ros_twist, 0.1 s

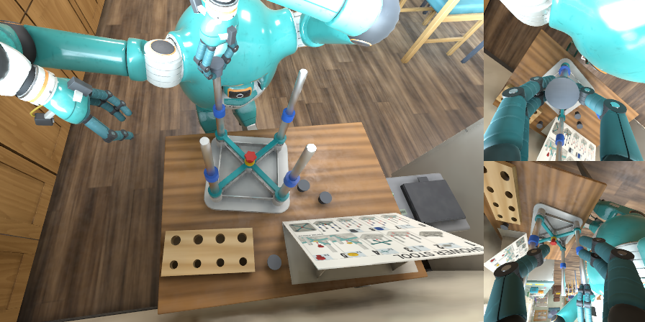R 299 -361 366, 0 48 -88, -100 -1 -1, 44, tips 0 -31 145, 12 30 147, -12 30 146. L 226 -113 390, -13 -8 -99, -35 93 -3, 23, tips 0 20 145, 12 -20 146, -12 -20 146. Base. Camera 669 -243 787, -40 20 -89, 38 92 4

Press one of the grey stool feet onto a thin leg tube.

right_twist: {linear: {x: 0.000, y: 0.000, z: 0.000}, angular: {x: 0.00, y: 0.00, z: 0.00}}
right_gripper: {position: 0.045}
right_thumb: {thumb_x: 0.000, thumb_y: 0.000, thumb_z: 0.000}
right_index: {index_x: 0.000, index_y: 0.000, index_z: 0.000}
right_middle: {middle_x: 0.000, middle_y: 0.000, middle_z: 0.000}
left_twist: {linear: {x: 0.003, y: -0.011, z: 0.077}, angular: {x: 0.00, y: 0.00, z: 0.00}}
left_gripper: {position: 0.008}
left_thumb: {thumb_x: 0.000, thumb_y: 0.000, thumb_z: 0.000}
left_index: {index_x: 0.000, index_y: 0.000, index_z: 0.000}
left_middle: {middle_x: 0.000, middle_y: 0.000, middle_z: 0.000}
cmd_vel: {linear: {x: 0.000, y: 0.000}, angular: {z: 0.00}}
